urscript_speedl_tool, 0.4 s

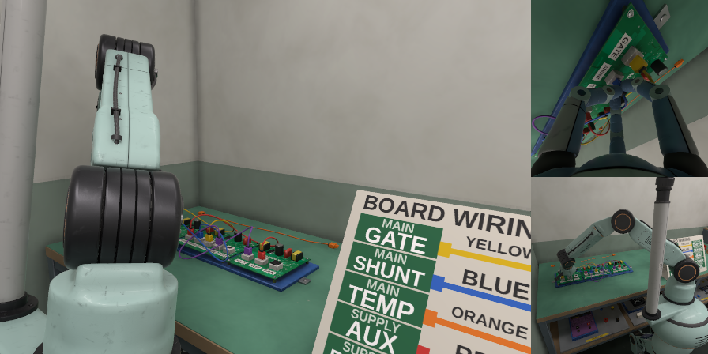R -303 341 1091, 39 81 43, 39 -57 72, 6, tips 0 -4 140, 13 4 145, -15 1 145. Base. Camera 401, 0 19 98, 100 -1 0

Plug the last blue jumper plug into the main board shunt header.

speedl(in_tool([0.001, -0.008, 0.015, 0.00, 0.00, 0.00]), a=5)
rq_move(249)
set_thumb([0.000, 0.000, 0.000])
set_index([0.000, 0.000, 0.000])
set_middle([0.000, 0.000, 0.000])
set_base([0.000, 0.000, 0.000])
